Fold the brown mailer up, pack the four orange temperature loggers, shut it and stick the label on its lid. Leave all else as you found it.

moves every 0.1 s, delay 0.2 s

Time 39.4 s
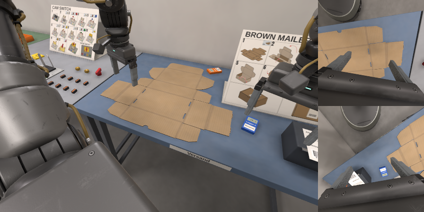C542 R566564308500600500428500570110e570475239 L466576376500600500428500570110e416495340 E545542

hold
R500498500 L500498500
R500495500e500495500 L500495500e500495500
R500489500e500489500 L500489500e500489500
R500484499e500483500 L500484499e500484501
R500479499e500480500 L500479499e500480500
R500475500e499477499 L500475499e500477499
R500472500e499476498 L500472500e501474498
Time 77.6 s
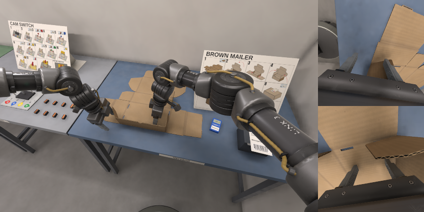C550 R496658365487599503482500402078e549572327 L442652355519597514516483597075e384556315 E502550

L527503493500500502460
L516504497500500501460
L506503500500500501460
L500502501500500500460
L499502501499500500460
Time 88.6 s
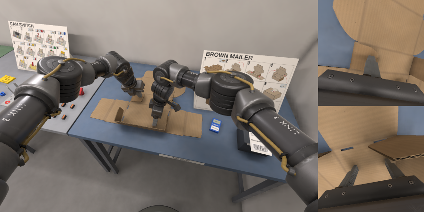C550 R495658365486599503482500402078e548572327 L470651402525593527596480482000e428562331 E502550

L488468504496484500540
L492488503492469496540
L494500502490460494540
L494503502490458494540
L494505501491457494540
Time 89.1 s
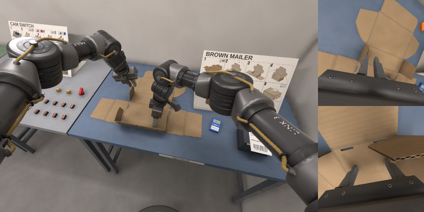C550 R496658365487599503482500402078e549572327 L463636403519594527597478511030e425554331 E502550

L494505502492457494540
L494504502492457495540
L493505501493457495527
L494506501494458495500
L493507501496461496500
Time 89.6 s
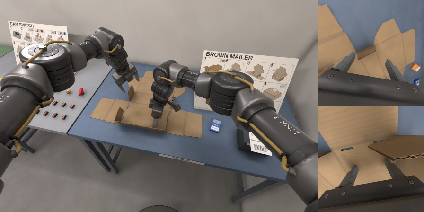C550 R496658365487599503482500402078e549572327 L460637402509597524559475577102e432558331 E502550

L496506502497475497500
hold
hold
L500502502
hold
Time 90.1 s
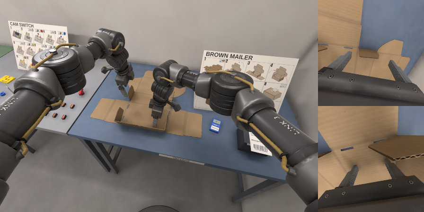C550 R496658365487599503482500402078e549572327 L458638402505597522518477596108e436559331 E502550

hold
L500525502
L500545502
L500546501
L500527500
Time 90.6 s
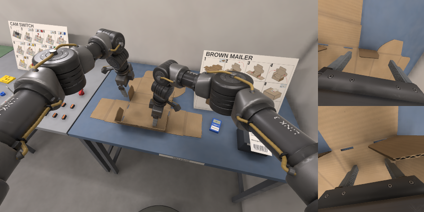C549 R496658365487599503482500402078e549572327 L458644402505597522519477596108e439564331 E502550

L499513495500499501500
L497503493
L497496495
L498492496499500500500
L499489494497501500500
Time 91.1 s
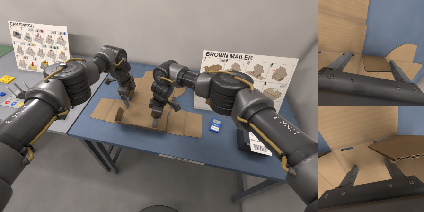C550 R496658365487599503482500402078e549572327 L457652399504597522518477596108e434568330 E502550

L498485491495500501500
L496482486492500501500
L495482480489500502500
L494483476486500503500e511481502
Re500505498 L493487472484500504500e516482502
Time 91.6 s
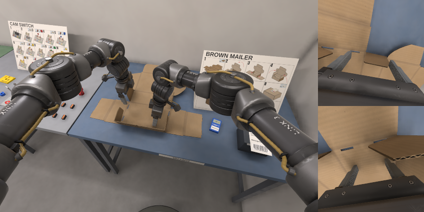C550 R495658365487599503482500402078e549572327 L456645395503598517518483597109e430564331 E502550

L493491470485500503500e509485503
L493497469486500503500e501488500
L492502470487500503500e498489500
L491507472487500502500e498492500
L492512475e493496500
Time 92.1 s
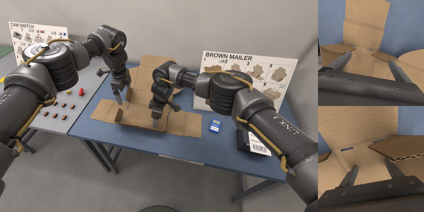C549 R495658365486599503482500402078e548572327 L454636382499600497519503598109e430553332 E502550

Re500508498 L494515479e487500499
L495518486497500501500e486503499
L496519492499500500474e487505498
L499518500498500500500e501504501
L500518507497500500460e513504502
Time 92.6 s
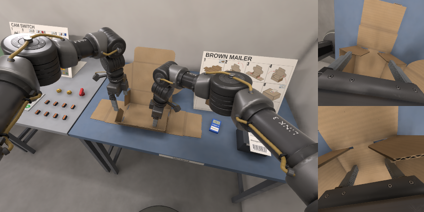C549 R496657366486599503482500402078e549571328 L452635373498600494519507598107e420549331 E502550

L501518510501500500464e507504501
L501518511505500499500e496502499
L500516508504500499500e495502499
hold
hold
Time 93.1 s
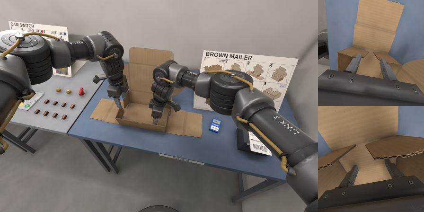C549 R495658366486599503482500402078e548572328 L453639376500600502519498598054e417548331 E502550

hold
L500502503
L500489503497500500540
L500474504498500500540e502475499
L500464502499500500540e502467498
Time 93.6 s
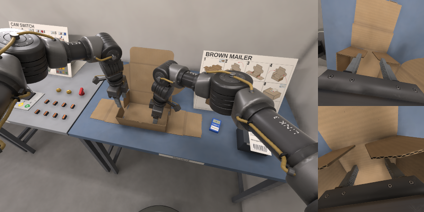C549 R495658365486599503482500402078e549572327 L453638375500600502519498598055e417547330 E502550

L501470502499500500540
L500483502499500500530
L500495503
hold
hold
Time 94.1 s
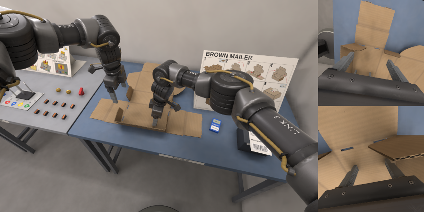C550 R495658365487599503482500402078e549571327 L453624375500600501519499598102e417536329 E502550

hold
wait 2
L502502516503500500500
L505504530506500499500
L508516541509499498500
L508529545510499498500
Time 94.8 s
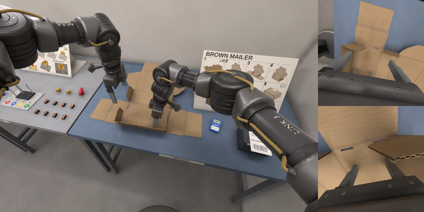C549 R496658365487599503482500402078e549571327 L453624379500600504519496598108e420537330 E502550

L507538543509499498500
L506538537507500498500
L504527524
hold
hold
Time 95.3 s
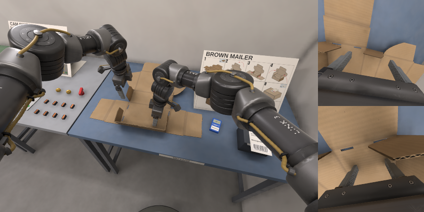C550 R496658365487599503482500402078e549571327 L456638397503598518518482597108e432551332 E502550

hold
hold
L500518502
L500530501
L498527495
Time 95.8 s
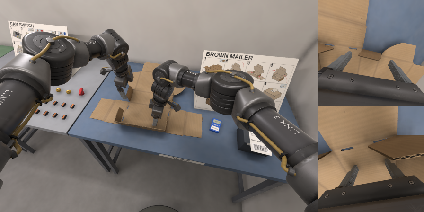C550 R496658365487599503482500402078e549571327 L457639398503598519518481597108e433552332 E502550

L497509490498500500500
L495494484495500501500
L496486482491500502500
L496484480488500503500
L496485477486500503500
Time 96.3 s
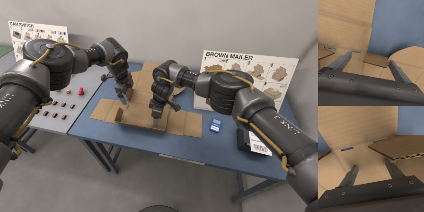C550 R496658365487599503482500402078e549571327 L456645394503599516518484597108e430554332 E502550

L494489475486500503500
L493493474488500502500e499489500
L493498475489500502500
L494502476491500502500
L495506480494500501500
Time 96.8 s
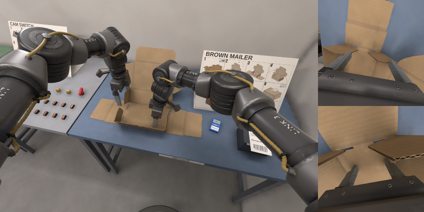C550 R495658365487599503482500402078e548572327 L454637382499600496518504598108e431548332 E502550

L496509483497500500494
L497510490500500500500
L498511497502500499471
L500511504502500499500
L501511509502500500465
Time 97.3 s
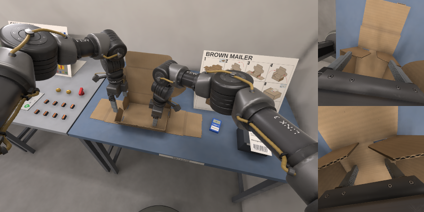C549 R496658365487599503482500402078e549572327 L452638371498600490518510598097e423546331 E502550

L502513511505500499500
L502513511509500498500
L501510509507500498500
hold
L500510505500500500500
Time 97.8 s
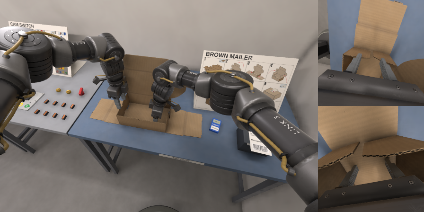C549 R495658365486599503482500402078e548572327 L452640374499600498518502598054e419547331 E502550

hold
hold
L507512501498500500509
R501514500 L515513498498499500524
R501507501 L521514497498500500500
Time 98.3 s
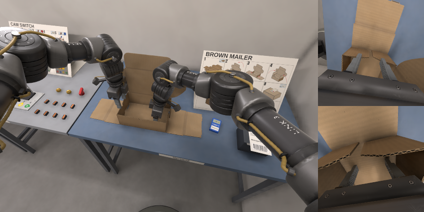C549 R495658366486599503482500402078e548572327 L452640375500600502518498598054e418547331 E502550

R500498501 L519517498
R500486501 L511517500
R500471503500498500460 L503515501
R502454503502490499460e513463508
R507446502504479497460e514449509
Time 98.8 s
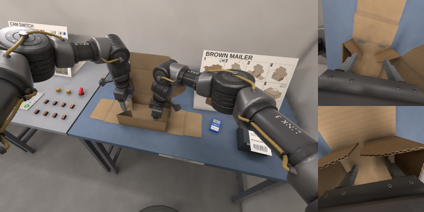C550 R496654365486599503482500402078e551568328 L460640373500600502518498598076e422548331 E502550

R526456500506467495460e529453508
R545477497507458494460e545467505
R559497496506454493469
R562509496506453492500
R561520493505453491500
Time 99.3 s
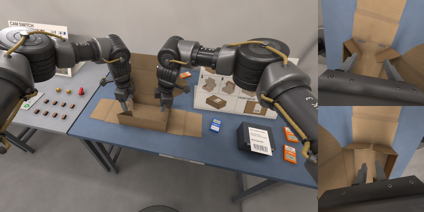C550 R508635364491599507532510406010e568550331 L461640373500600502518498598077e422548331 E502550

R559522492505453491500
R559523490504453490500
R559522489503456490500
R557525489502468493500
R551526491501483497500e540507486
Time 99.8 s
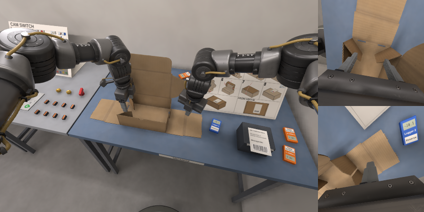C550 R539644359499599512592506461000e592549328 L461640373500600502518498598077e422548331 E502550

R533519495
R513509499
hold
R497502502499500499500
hold
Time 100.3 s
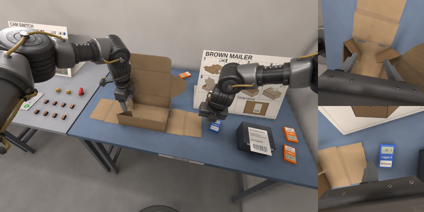C550 R557651355500599514598503483000e603550324 L460640373500600502518498598077e422548331 E502550

hold
R500513502
R499523502500501500500
R498523501
R497514502
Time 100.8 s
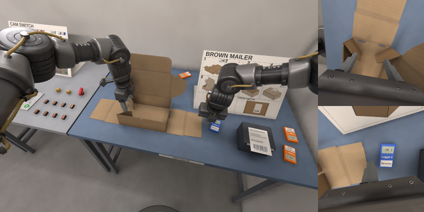C550 R557652356501599514598502483000e602551325 L461640373500600502518498598077e422548331 E502550

R493506504
R490503504
R491499504
R494495503
R494490504
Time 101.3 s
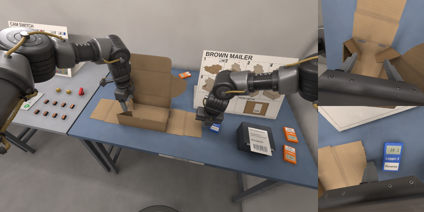C550 R555659356501599514598501482000e599556326 L460640373500600502518498598077e422548331 E502550

R492485504
R488481505
R484478506
R480478506
R481480506
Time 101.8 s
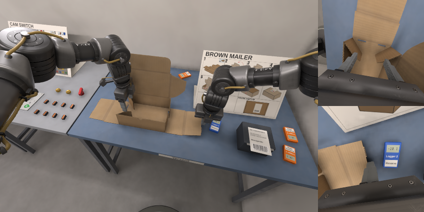C550 R552652356502599514598501482000e598551326 L460640373500600501518499598077e422548331 E502550

R498490502
R518502498e518498493
R526522496e521509493
R520534498
R509528500
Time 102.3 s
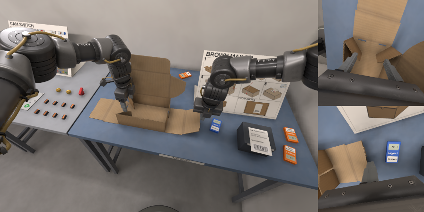C550 R554646356501599514598501482000e602548325 L461640373500600501518499598077e423548331 E502550

R502512502
hold
hold
hold
hold
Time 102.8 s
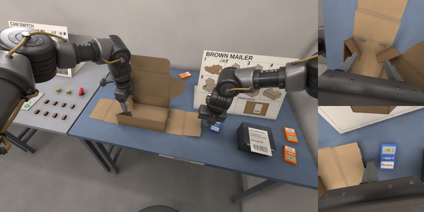C550 R557655355501599514598502482000e603553324 L460640373500600501518499598077e423548331 E502550

R500501502
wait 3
R495509503
R490515504
R488513505
R489504505500499501500
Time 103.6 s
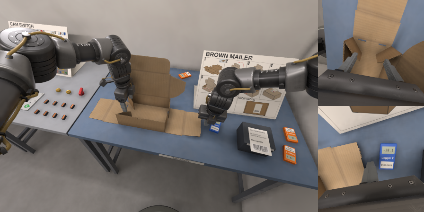C550 R557656355501599514598502482000e602553325 L460640373500600501518499598077e423548331 E502550

R492494503501500508500
R493486503503500515500
R492480504504500519500
R490480504504500519500
R487481505503500514500
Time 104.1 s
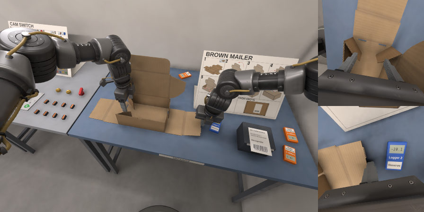C550 R552655356488598516597515482000e609555321 L460640373500600501518499598077e422548331 E502550

R485481506501500508522
R482475510501500503500
R481470514502500501540
R476470514504501502535e490482506 Le502508500
R472476511505502505540e490488506
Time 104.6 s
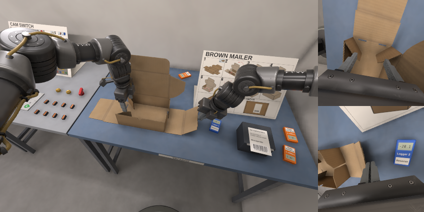C550 R546642358471594520593532483017e614551319 L460640373500600501518499598077e423548331 E502550

R468487510507502508529 Le503503501
R467498510507502509500
R477503507505502506500
R489503504
hold
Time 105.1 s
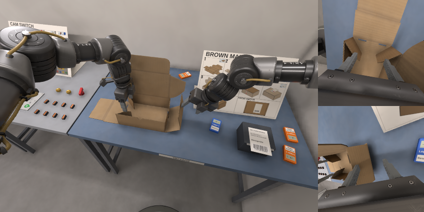C550 R531634362462587530588544484068e611551321 L460640373500600501518499598077e423547331 E502550

hold
hold
R483510506503501504517
R465516510506502507500
R455516511507503504500
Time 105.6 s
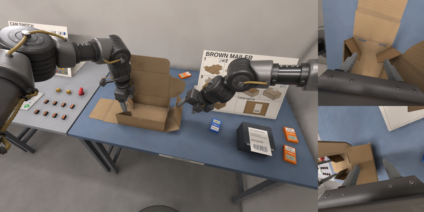C550 R528635363460585533587547484071e610553321 L460640373500600501518499598077e423547331 E502550

R454509512506504497492
R454504511503503489500
R459502510501502482487e422482524
R473506507498501475500e415476519
R488513504495500471491
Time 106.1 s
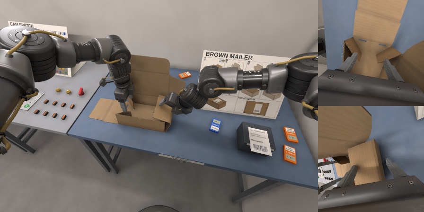C550 R508639366466584542588544484078e593558327 L460640373500600501518499598077e423547331 E502550

R499519502495501471500
R503522501497501476484
R506525501499500485500
R505527500499500495460
R511526497493500500490
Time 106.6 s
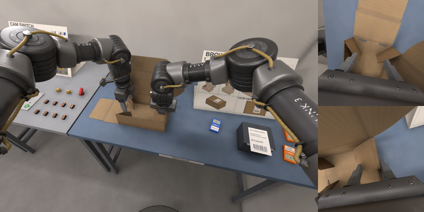C549 R505645367505592539598502482049e555553331 L460640373500600500517500598077e423547331 E502550

R512523492486500503490
R507515495488500503477
R505504499
R502499501
R501498501
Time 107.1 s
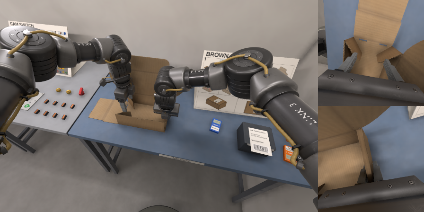C550 R509654364505596527598500482009e556558330 L460640372499600500518500598077e424547331 E502550

R502498501 L501511502
R502498501
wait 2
R503501502502500496510
R503504502504499493507 L500512502
R504508503506499492500
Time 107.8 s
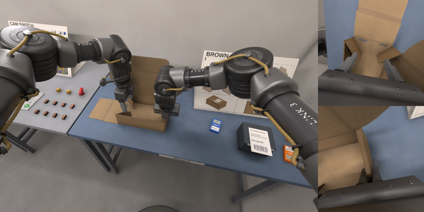C550 R509653364506596527598499482009e557558330 L460640372499600500518500598077e424547331 E502550

R503512504507500493500
R501514505505500497500
R501518504
R501520503502500500500
R501522504503500500500
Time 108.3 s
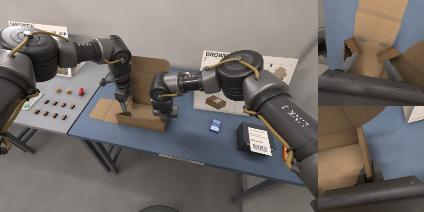C549 R510656365511593534598494483016e552560330 L460640373499600500518500598077e424548332 E502550

hold
R502521505505501499500
hold
hold
R502506505505501497518
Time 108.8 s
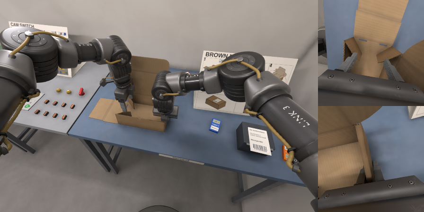C549 R509657365508595531599497483016e554561331 L460640373499600500518500598077e424548332 E502550

R502494504503501498500
R500488504500501501500
R497486503498500504500
R497491501498500504500
R499497502499500502500
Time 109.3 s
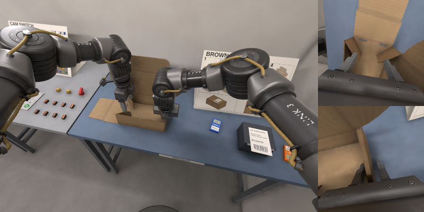C550 R509652364506596528598498483034e556558330 L460640373499600500518500598077e424547331 E502550

hold
hold
R499502502
hold
hold
R499503502
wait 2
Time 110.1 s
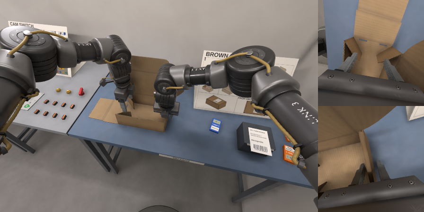C550 R509651364505596527598500483034e557557330 L460640373499600500518500598077e424547331 E502550

hold
R501508502500500500474
R502514502 L500510502
R502518502 L500504502
R501516502 L500495502
R500513502 L500485502
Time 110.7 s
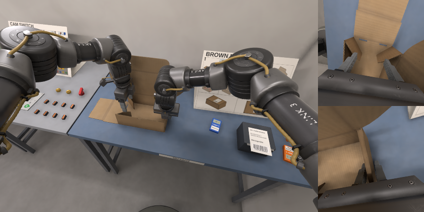C550 R509655364505596527598500483010e557560330 L460640372499600500518500598077e423547331 E502550

R500510501499500500500 L498478503500502499460
R501508501500500500497 L482487506501511499460
Re496500500 L463501510502523500460
L453512511503534500460
L454514512503541500460
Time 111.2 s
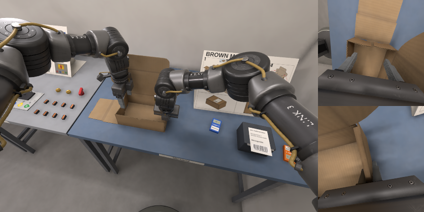C550 R509657364505596527598500482010e555560330 L455634373500600501527499596068e417542329 E502550

L456514512504544501460
L458514511505545501468
L456515511505545502500e471505491
L455515511505545502500e474509491
L456515511505545503500e473515490
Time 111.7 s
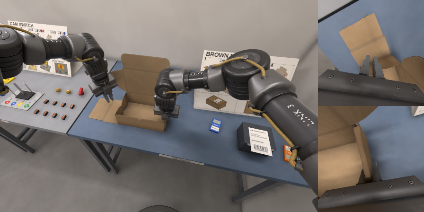C550 R509657364505596527598500482009e556559330 L433640378502600507585494553000e403543325 E502550

L457515511505543503500e476515490
L457521510504533503500e481519492
L458523510503521502500e487520494
L472519506501510502500
hold
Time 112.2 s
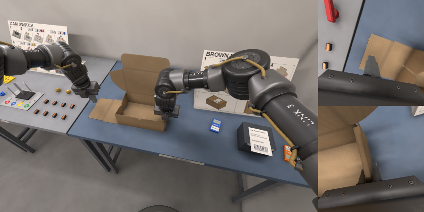C550 R509656364505596527598500482009e556559330 L410648382504599513599497488000e393551321 E502550

hold
hold
hold
hold
hold
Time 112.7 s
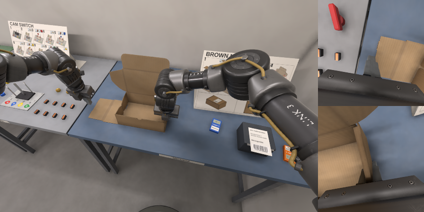C550 R509657364505596527598500482009e556560330 L405652383504599513598499482000e393553320 E502550

L500500501
hold
hold
L501501501
hold
hold
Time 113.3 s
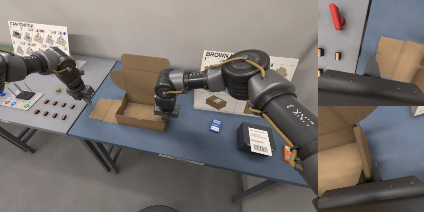C550 R509657364505596527598500482009e556560330 L405651383504599513598499482000e393552320 E502550

L500513500
L500523498500499499500
L500523498
L502513500
L506505500
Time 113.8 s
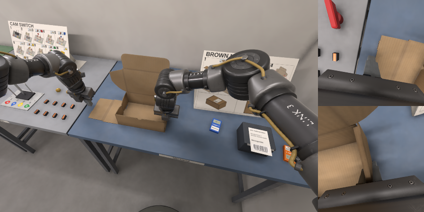C550 R509657364505596527598500482009e556559330 L405657382504599513599498483000e393557320 E502550

L510501500
L508498500
L506495500
R500507501500500500500 L507490500
L509485500
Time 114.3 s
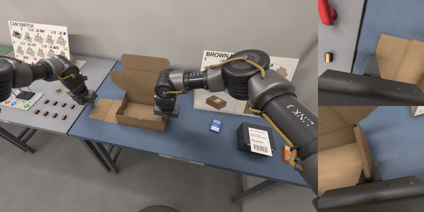C550 R510657364505596527598500482009e556559330 L408658381504599514599499484000e394556320 E502550

L512481499
L516478498
L521478497
L521482498
L503492501
